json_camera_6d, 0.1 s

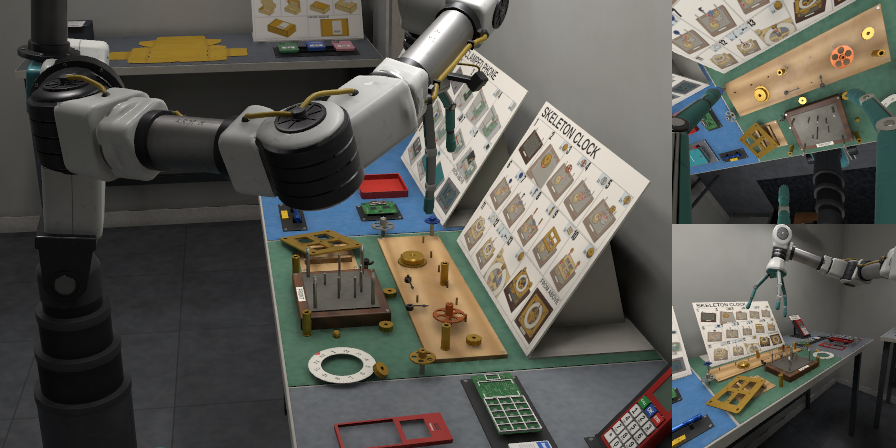R 113 -85 1396, -5 78 63, -73 40 -56, 175, tips 0 -96 200, 83 48 200, -83 48 200. Camera 683, -1 -92 -38
{"arm": {"position": [0.113, -0.085, 1.396], "rotation": [0.683, 0.484, -0.547, -0.729, 0.400, -0.555], "gripper": 0.175, "thumb": [0.000, -0.096, 0.200], "index": [0.083, 0.048, 0.200], "middle": [-0.083, 0.048, 0.200]}}

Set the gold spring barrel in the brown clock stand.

{"arm": {"position": [0.118, -0.092, 1.408], "rotation": [0.819, 0.328, -0.471, -0.573, 0.413, -0.708], "gripper": 0.175, "thumb": [0.000, -0.096, 0.200], "index": [0.083, 0.048, 0.200], "middle": [-0.083, 0.048, 0.200]}}
